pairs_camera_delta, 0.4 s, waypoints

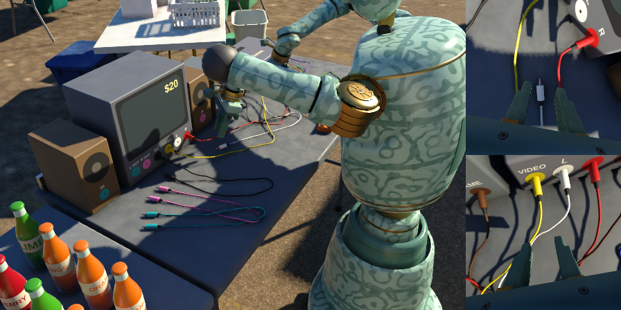R 135 -275 1603, -28 64 72, 54 -52 67, 32. L -44 -80 1355, -30 82 48, -30 -56 77, 32. Base. Camera 804, -4 -81 -59

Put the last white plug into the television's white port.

R: position x=+0 y=+0 z=+0 | L: position x=+36 y=-11 z=+14 rotation rx=-0.9 ry=-10.8 rz=-8.6 | base forward=+0 left=+0 turn_left=+0.0
